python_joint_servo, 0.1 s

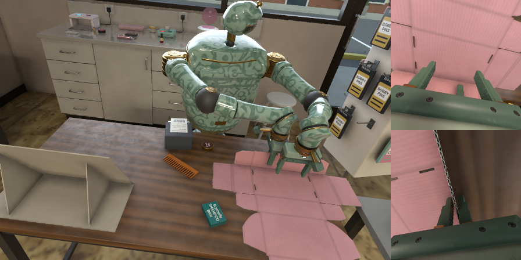R joints 100 -10 -98 70 120 -100 38, 481 117 36, 1 -2 -100, -96 28 -1, 11. L joints 94 13 -71 59 128 -135 -102, 609 120 100, -13 3 -99, -28 -96 1, 80. Torso joints 227. Base. Camera 1140 -382 686, -79 20 -57, 19 98 8
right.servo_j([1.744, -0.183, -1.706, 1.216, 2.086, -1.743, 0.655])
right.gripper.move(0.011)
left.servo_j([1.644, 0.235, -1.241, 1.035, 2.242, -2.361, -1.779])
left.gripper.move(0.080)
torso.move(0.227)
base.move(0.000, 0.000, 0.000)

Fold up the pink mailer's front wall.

right.servo_j([1.733, -0.185, -1.703, 1.181, 2.083, -1.744, 0.622])
right.gripper.move(0.000)
left.servo_j([1.642, 0.232, -1.240, 1.027, 2.239, -2.361, -1.785])
base.move(0.000, 0.000, 0.001)
